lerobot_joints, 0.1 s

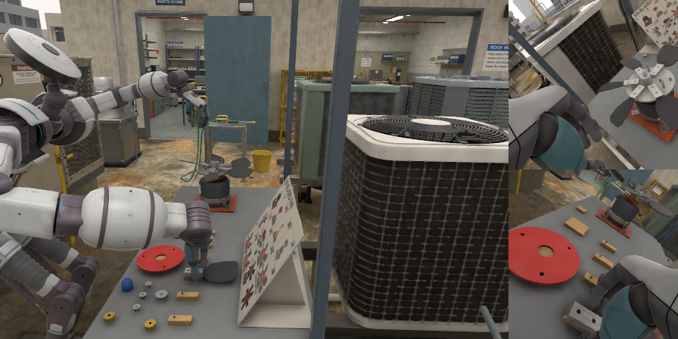R joints 113 71 -96 89 124 -63 -77, 680 -429 34, 0 0 -100, 12 99 -1, 32, tips 22 32 153, 33 84 155, 9 84 154. L joints 149 84 -100 115 97 -67 5, 637 413 330, 1 0 -100, -89 46 0, 27, tips 21 -35 153, 34 -81 155, 9 -82 155. Torso joints 377. Base. Camera 752 -1294 637, 10 94 -31, 99 -10 2
{"right_j1.pos": 112.8, "right_j2.pos": 70.7, "right_j3.pos": -96.2, "right_j4.pos": 89.3, "right_j5.pos": 124.3, "right_j6.pos": -63.3, "right_j7.pos": -77.4, "right_grip.pos": 27, "right_thumb_x.pos": 21.6, "right_thumb_y.pos": 31.6, "right_thumb_z.pos": 153.1, "right_index_x.pos": 33.2, "right_index_y.pos": 84.2, "right_index_z.pos": 154.5, "right_middle_x.pos": 9.3, "right_middle_y.pos": 84.3, "right_middle_z.pos": 154.2, "left_j1.pos": 149.4, "left_j2.pos": 83.6, "left_j3.pos": -100.5, "left_j4.pos": 115.0, "left_j5.pos": 96.7, "left_j6.pos": -67.4, "left_j7.pos": 5.5, "left_grip.pos": 22, "left_thumb_x.pos": 21.3, "left_thumb_y.pos": -34.7, "left_thumb_z.pos": 152.9, "left_index_x.pos": 33.8, "left_index_y.pos": -81.2, "left_index_z.pos": 154.6, "left_middle_x.pos": 9.1, "left_middle_y.pos": -82.0, "left_middle_z.pos": 154.8, "t1.pos": 377.4, "forward.pos": 0.0, "left.pos": 0.0, "turn_left.pos": 0.0}

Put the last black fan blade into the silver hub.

{"right_j1.pos": 112.8, "right_j2.pos": 70.7, "right_j3.pos": -96.1, "right_j4.pos": 89.3, "right_j5.pos": 124.3, "right_j6.pos": -63.3, "right_j7.pos": -77.4, "right_grip.pos": 20, "right_thumb_x.pos": 21.6, "right_thumb_y.pos": 36.7, "right_thumb_z.pos": 153.2, "right_index_x.pos": 33.2, "right_index_y.pos": 79.3, "right_index_z.pos": 154.5, "right_middle_x.pos": 9.3, "right_middle_y.pos": 80.3, "right_middle_z.pos": 154.2, "left_j1.pos": 149.4, "left_j2.pos": 83.6, "left_j3.pos": -100.5, "left_j4.pos": 115.0, "left_j5.pos": 96.7, "left_j6.pos": -67.4, "left_j7.pos": 5.5, "left_grip.pos": 22, "left_thumb_x.pos": 21.5, "left_thumb_y.pos": -35.0, "left_thumb_z.pos": 153.1, "left_index_x.pos": 33.3, "left_index_y.pos": -81.4, "left_index_z.pos": 154.6, "left_middle_x.pos": 9.1, "left_middle_y.pos": -82.0, "left_middle_z.pos": 154.8, "t1.pos": 377.4, "forward.pos": 0.0, "left.pos": -0.1, "turn_left.pos": 0.0}
